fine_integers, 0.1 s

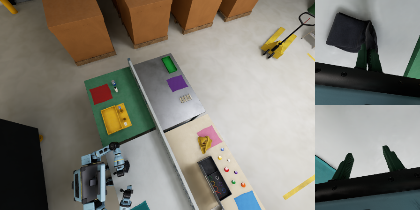R 471 -204 131, 0 1 -100, 27 96 1, 65. L 420 67 107, -3 30 -95, 9 95 29, 5. Base. Camera 789 85 1970, 13 35 -93, 97 -25 5
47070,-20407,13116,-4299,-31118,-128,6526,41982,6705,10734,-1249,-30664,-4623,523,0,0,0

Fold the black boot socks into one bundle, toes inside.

47044,-20403,13171,-4302,-31127,-149,6526,42151,3789,8501,-2533,-30236,-5590,26,-5,-9,0
